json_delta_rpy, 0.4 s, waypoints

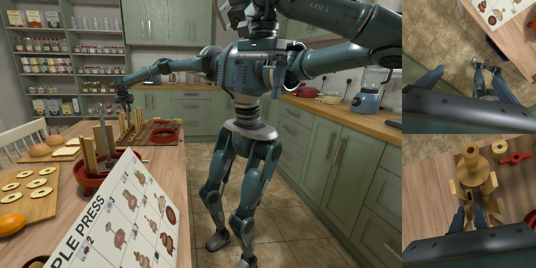R 372 -722 161, -25 -38 -89, -84 55 0, 22. L 329 306 420, 0 0 -100, 0 -100 0, 110. Base. Camera 743 633 490, -56 -75 -35, -81 59 2

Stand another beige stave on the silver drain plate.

{"right": {"position": {"x": 0.0, "y": 0.0, "z": -6.0}, "rotation": {"roll": 0.0, "pitch": -0.1, "yaw": 0.0}}, "left": {"position": {"x": -0.1, "y": 0.1, "z": 0.0}}, "base": {"forward": -0.1, "left": -0.1, "turn_left": 0.0}}
